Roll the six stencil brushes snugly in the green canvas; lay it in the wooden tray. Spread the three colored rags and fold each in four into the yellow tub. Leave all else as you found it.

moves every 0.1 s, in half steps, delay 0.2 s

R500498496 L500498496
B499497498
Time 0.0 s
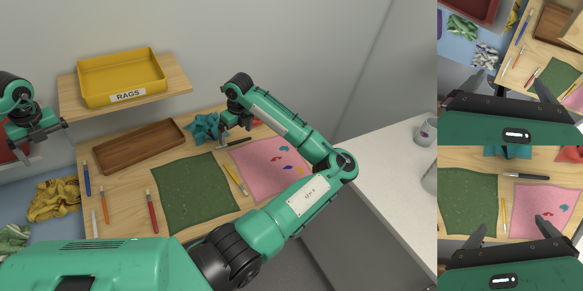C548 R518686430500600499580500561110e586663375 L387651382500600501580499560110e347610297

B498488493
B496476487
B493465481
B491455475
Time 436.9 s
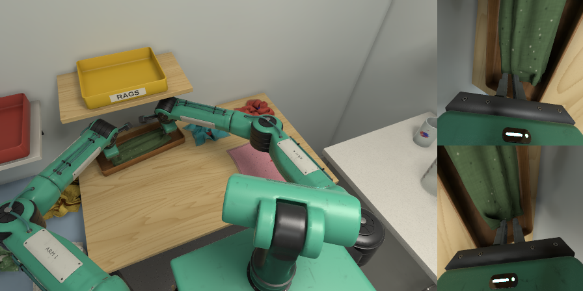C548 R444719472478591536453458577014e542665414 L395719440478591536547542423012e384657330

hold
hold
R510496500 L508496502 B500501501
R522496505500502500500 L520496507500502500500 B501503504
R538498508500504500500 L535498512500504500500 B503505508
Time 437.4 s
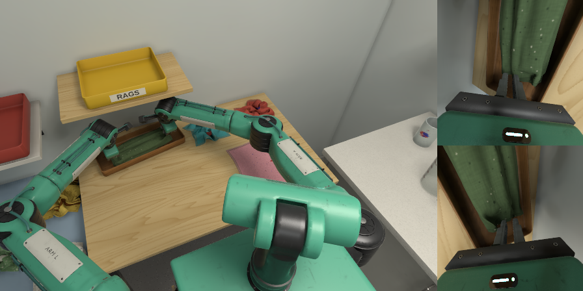C548 R444719472478590537453457577014e542665414 L395719440478590536547543423012e384657330

R553500509500504500500 L545500518500504500500 B505507512
R565500515500506500500e557498519 L557498525500506500500 B505510515
R575498516500508500500e561496521 L568496531500508502500 B506512517
R581496516500508500500e567496521 L574496530500508500500 B507512519
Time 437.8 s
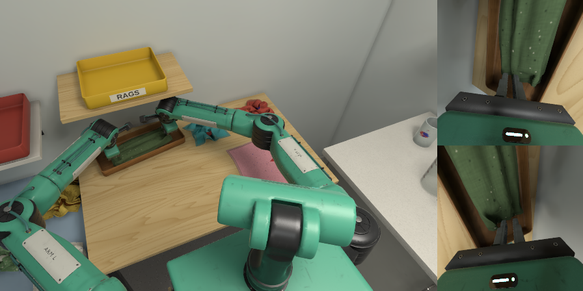C548 R445719472478590537453457577014e544666417 L395719440478591536548542423012e383657331

R585496516500508500500 L576498530500508500500e538498546 B507512520
R587498520498508500500 L578498534500508500500 B507513520
R583498518498508500500 L576494532500508500500 B507513519
R575500514500508500500 L567500527500508500500 B506512518
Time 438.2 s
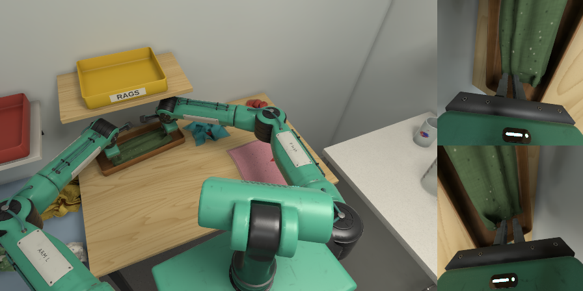C548 R445719472478590537453457577014e547664424 L396719441478591536547542423012e381657332

R567498513500506500500 L559498525502506500500 B505510516
R555496511500504500500 L549496520502506500500 B504508513
R540498508500504500500 L537496514 B503506510
R526500505 L522498507 B502504506
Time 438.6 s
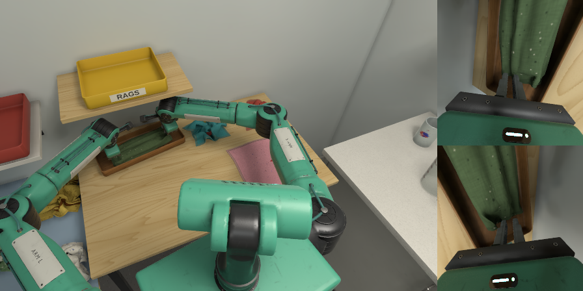C548 R445719472478590537453457577014e548664428 L396719441478591536547542423012e379657332

L510500502
hold
hold
R502496498
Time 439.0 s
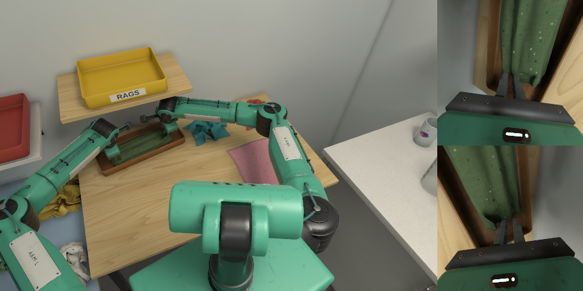C548 R445719472478590537453457577014e548664429 L396718441478590536547543423012e379658332

hold
hold
hold
R496502498496500498530 L500502498496500496539
R488506497492500494500 L498506498492500494500
